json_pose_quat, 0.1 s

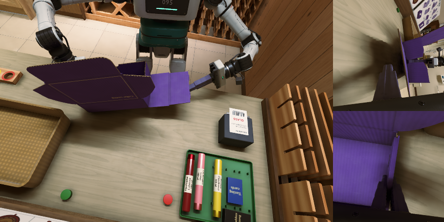R 524 -340 883, 15 25 -96, -2 -97 -25, 9. L 522 104 928, 29 -87 -40, -1 -42 91, 0. Base. Camera 976 -53 1555, -47 8 -88, 1 100 8
{"right": {"position": [0.524, -0.340, 0.883], "rotation": [0.127, -0.989, 0.018, -0.073], "gripper": 0.009}, "left": {"position": [0.522, 0.104, 0.928], "rotation": [0.535, 0.832, 0.074, 0.126], "gripper": 0.000}, "base": [0.000, 0.000, 0.000]}

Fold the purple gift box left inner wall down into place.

{"right": {"position": [0.524, -0.339, 0.883], "rotation": [0.130, -0.989, 0.018, -0.074], "gripper": 0.000}, "left": {"position": [0.532, 0.074, 0.923], "rotation": [0.536, 0.839, 0.046, 0.081], "gripper": 0.040}}
